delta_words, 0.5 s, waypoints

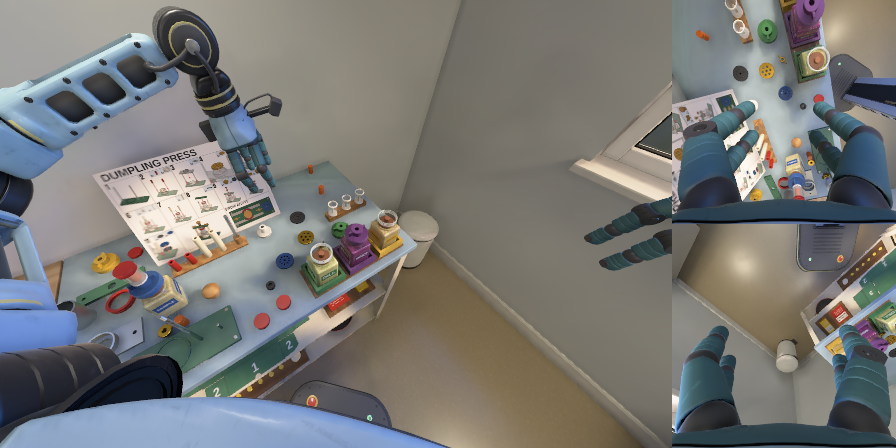R 388 223 136, 0 100 0, -98 0 21, 112, tips 19 -66 131, 19 66 131, -19 66 131, -19 -66 131. L -158 288 382, 17 98 5, 29 0 -96, 60, tips 19 38 131, 19 -38 131, -19 -38 131, -19 38 131. Base. Head 12 50. Camera 636, 0 77 64, 100 0 0

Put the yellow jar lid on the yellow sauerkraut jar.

R right 0 tipaway 0t500500500i500500500m500500500r500500500 L left 215 down 1 near 4 tipaway 3 ccw 32 tipright 5 close 5t500497501i500504500m500504500r500496500 B500500500 E501500
